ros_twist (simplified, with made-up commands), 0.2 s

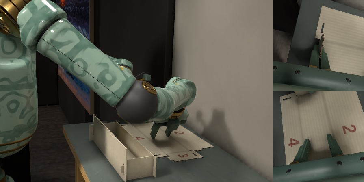R 522 -170 878, 16 55 -82, 96 -27 1, 44. L 572 -23 878, 44 -13 -89, -27 -96 1, 1. Base. Camera -200 -958 1275, 60 77 -23, 79 -61 3

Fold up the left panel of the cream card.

right_twist: {linear: {x: 0.065, y: 0.021, z: 0.118}, angular: {x: 0.06, y: 0.11, z: -0.01}}
right_gripper: {position: 0.084}
left_twist: {linear: {x: -0.002, y: 0.000, z: 0.000}, angular: {x: 0.00, y: 0.00, z: 0.00}}
left_gripper: {position: 0.000}
cmd_vel: {linear: {x: 0.000, y: 0.000}, angular: {z: 0.00}}
